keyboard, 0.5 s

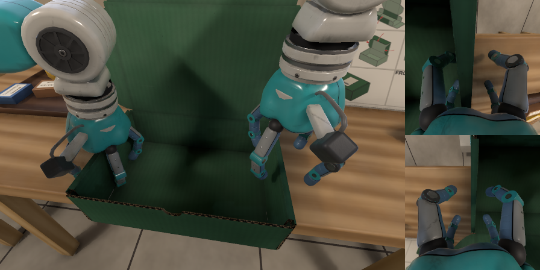R 111 208 187, 4 100 0, -60 2 80, 71, tips 0 -44 123, 39 0 123, 0 40 123, -44 0 123. L -165 271 225, -16 99 4, -77 -10 -63, 71, tips 0 45 123, 36 0 122, 0 -40 123, -44 0 123. Base. Head 7 42. Camera 1050, 0 67 74, 100 0 0

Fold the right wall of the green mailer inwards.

R> r18 j2 z4 index 1 0 0 L> z12 index 8 0 1 middle 0 -4 0
